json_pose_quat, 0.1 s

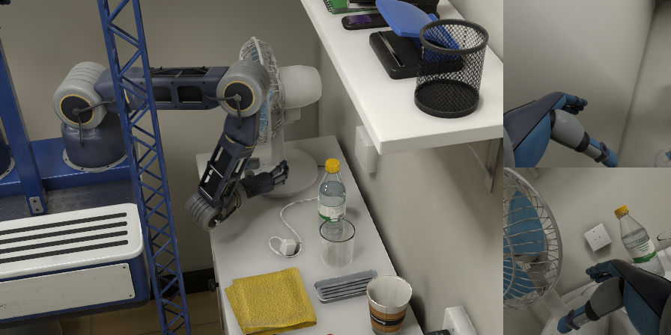R 197 -527 122, 93 -36 -12, -35 -93 7, 81, tips 13 -8 104, 18 85 105, 3 87 105, -11 87 103. L 543 65 451, -19 -97 -15, -89 24 -40, 81, tips 13 10 103, 18 -89 104, 3 -89 105, -11 -90 102. Camera -1268 -312 1255, 79 -10 -61, -16 -98 -6
{"right": {"position": [0.197, -0.527, 0.122], "rotation": [0.144, 0.740, -0.111, 0.647], "gripper": 0.081, "thumb": [0.013, -0.008, 0.104], "index": [0.018, 0.085, 0.105], "middle": [0.003, 0.087, 0.105], "ring": [-0.011, 0.087, 0.103]}, "left": {"position": [0.543, 0.065, 0.451], "rotation": [0.408, 0.349, -0.671, 0.510], "gripper": 0.081, "thumb": [0.013, 0.010, 0.103], "index": [0.018, -0.089, 0.104], "middle": [0.003, -0.089, 0.105], "ring": [-0.011, -0.090, 0.102]}}

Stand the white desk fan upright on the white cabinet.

{"right": {"position": [0.220, -0.542, 0.118], "rotation": [0.114, 0.723, -0.067, 0.678], "gripper": 0.071, "thumb": [0.013, -0.001, 0.105], "index": [0.018, 0.081, 0.105], "middle": [0.003, 0.079, 0.105], "ring": [-0.011, 0.080, 0.103]}}
